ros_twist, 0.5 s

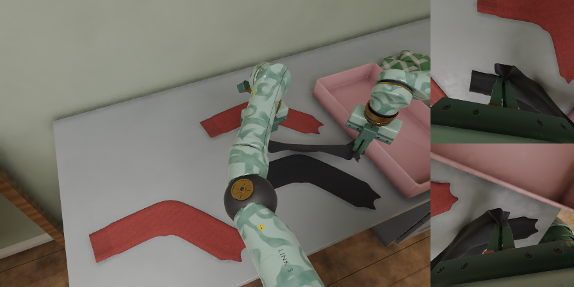R 499 -185 96, 0 0 -100, -86 -50 0, 4. L 640 41 96, 0 0 -100, -2 -100 0, 4. Base. Camera 212 374 750, 56 -26 -78, -43 -90 -1

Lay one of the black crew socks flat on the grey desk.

right_twist: {linear: {x: -0.052, y: 0.035, z: -0.055}, angular: {x: 0.00, y: 0.00, z: 0.00}}
right_gripper: {position: 0.002}
left_twist: {linear: {x: -0.053, y: 0.033, z: -0.056}, angular: {x: 0.00, y: 0.00, z: 0.00}}
left_gripper: {position: 0.002}
cmd_vel: {linear: {x: 0.000, y: 0.000}, angular: {z: 0.000}}
